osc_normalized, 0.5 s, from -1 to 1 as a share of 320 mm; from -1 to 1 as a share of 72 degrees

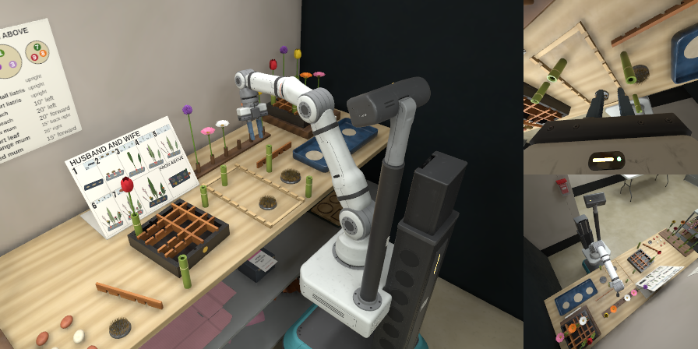R 583 -56 177, -35 15 -93, -38 -92 0, 25. Base. Camera -425 988 1034, 56 -59 -58, -74 -67 -2

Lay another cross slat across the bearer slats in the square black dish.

[-0.031, -0.265, -0.118, 0.052, 0.047, -0.596, 0.55, 0.000, 0.000, 0.000]
